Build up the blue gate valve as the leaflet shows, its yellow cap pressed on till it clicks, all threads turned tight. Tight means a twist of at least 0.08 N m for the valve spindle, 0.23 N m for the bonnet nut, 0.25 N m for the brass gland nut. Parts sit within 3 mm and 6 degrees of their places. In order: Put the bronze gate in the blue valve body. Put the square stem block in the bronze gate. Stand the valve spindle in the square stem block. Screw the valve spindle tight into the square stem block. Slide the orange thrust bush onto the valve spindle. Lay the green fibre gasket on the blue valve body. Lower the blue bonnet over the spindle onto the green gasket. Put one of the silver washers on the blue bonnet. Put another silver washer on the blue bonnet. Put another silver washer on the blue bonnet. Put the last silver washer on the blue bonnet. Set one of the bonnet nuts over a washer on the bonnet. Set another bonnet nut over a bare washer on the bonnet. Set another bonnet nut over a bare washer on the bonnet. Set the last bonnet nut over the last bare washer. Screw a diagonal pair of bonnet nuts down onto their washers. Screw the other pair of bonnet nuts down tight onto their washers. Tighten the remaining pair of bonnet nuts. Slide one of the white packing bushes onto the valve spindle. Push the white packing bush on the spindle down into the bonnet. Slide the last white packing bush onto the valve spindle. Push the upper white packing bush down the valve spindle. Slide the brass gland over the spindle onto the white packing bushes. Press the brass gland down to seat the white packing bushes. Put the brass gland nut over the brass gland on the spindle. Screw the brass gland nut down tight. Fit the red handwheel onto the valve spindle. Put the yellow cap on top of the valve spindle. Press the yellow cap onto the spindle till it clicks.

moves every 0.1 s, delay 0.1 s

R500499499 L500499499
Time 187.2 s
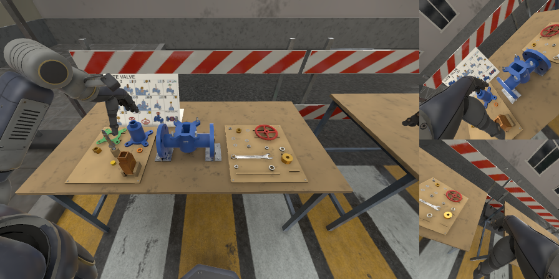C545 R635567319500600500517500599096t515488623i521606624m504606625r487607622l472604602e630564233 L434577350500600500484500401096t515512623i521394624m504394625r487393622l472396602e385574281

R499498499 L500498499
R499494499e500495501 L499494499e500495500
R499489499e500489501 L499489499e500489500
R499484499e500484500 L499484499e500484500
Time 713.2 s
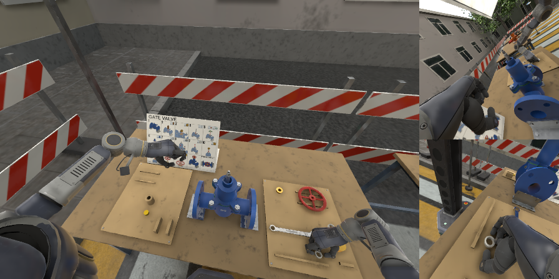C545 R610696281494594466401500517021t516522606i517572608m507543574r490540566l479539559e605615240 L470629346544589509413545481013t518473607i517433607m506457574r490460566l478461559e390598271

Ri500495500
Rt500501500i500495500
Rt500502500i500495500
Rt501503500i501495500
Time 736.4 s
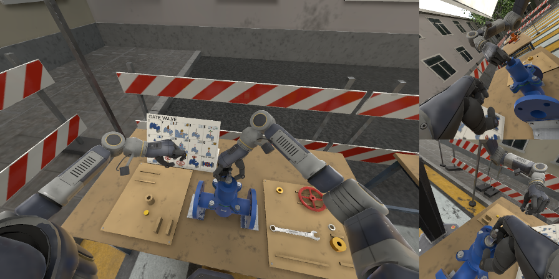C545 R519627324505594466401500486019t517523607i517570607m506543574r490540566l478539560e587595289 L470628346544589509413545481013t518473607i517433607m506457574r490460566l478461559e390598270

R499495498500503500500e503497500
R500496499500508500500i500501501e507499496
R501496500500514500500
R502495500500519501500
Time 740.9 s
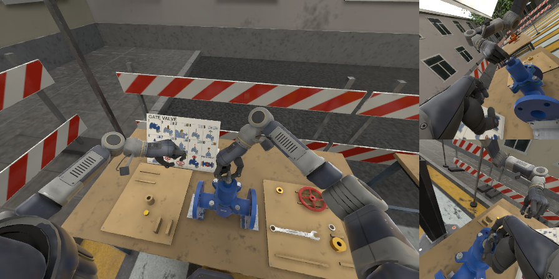C545 R518625324506594466401500483003t518534605i519561607m506543567r491540560l479540554e587593290 L470629346544589509413545481013t518473607i517433607m506457574r490460566l478461559e390598270

R501505499t500502500i500498500m500500497r500501498l500501498
R500506499t500501500i500499500m500501498
R500505499t500500501m500501501r499502500l500501500
R501504499i500500501m500500503r499501502l500500502
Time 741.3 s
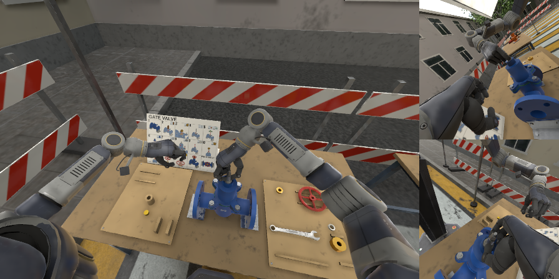C545 R518627324506594466401500483004t518533606i518561607m506544564r491541558l479541552e586593290 L470629346544589509413545481013t518473607i517433607m506457574r490460566l478461559e390598270

R501503498m500500504
R501502498t500500499i500501500m500500504r500500503l500499503
R501503498m500500503r500500503
Rm500500503l501499502
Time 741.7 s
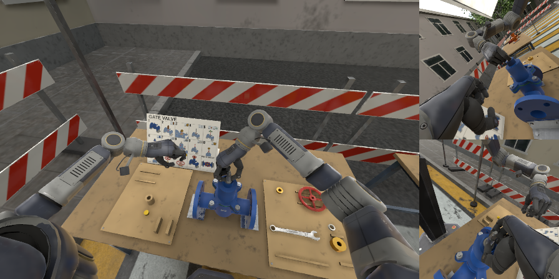C545 R518627325506594467401500483005t518533606i518561606m506544568r490541561l478540555e586594290 L470629346544589509413545481013t518473607i517433607m506457574r490460566l478461559e390598270

hold
Rt500502500i500498501m500499500
Rt500505499i500496500m500500497r500500498l500501498
Rr500500497
Rm500500497l500500498
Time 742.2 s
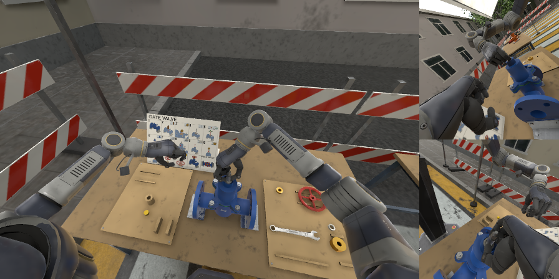C545 R518628325506594467401500483004t518533606i518560606m506544569r490541561l479540555e586594290 L470629346544589509413545481013t518473607i517433607m506457574r490460566l478461559e390598271

Rt500503499i500498500m500500497r500501497l500501498
Rt500502499i500499500
R501501499t500501499m500500499r500500499l500500499
R501498498t500500501i500499500m500500502r500499501l500499501
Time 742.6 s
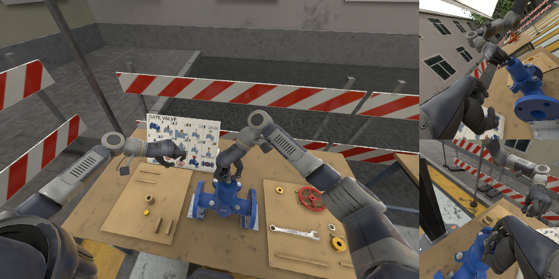C545 R518627325506594467402500483004t518533606i518561606m506544565r490542558l478541553e586594290 L470629346544589509413545481013t518473607i517433607m506457574r490460566l478461559e390598271

R501495498t500498500i500501500
R501493499500502500500t500497501i500503500r500500501
R501493499500506500500t500496500i500504500
R501495499500510500500t499492501i499508500m500500502r500500502l501500502
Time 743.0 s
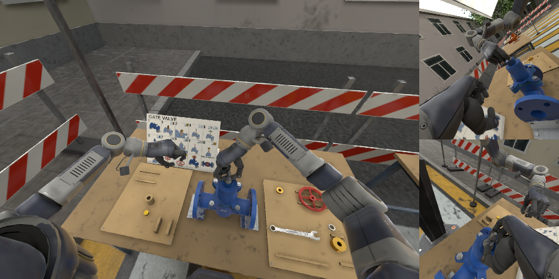C545 R518626324505594466401500485008t518531606i518563606m506544567r490541559l478540554e587593290 L470629346544589509413545481013t518473607i517433607m506457574r490460566l478461559e390598270

R502496499500515500500t499493500i499507501m500500504r500500503e512503491
R502496501500520500500t499495500i499505501m500500505r500500503l500500502
R502496501500522500500m500500504r500500503l500500502
R502495500500523500500i500501500m500500503
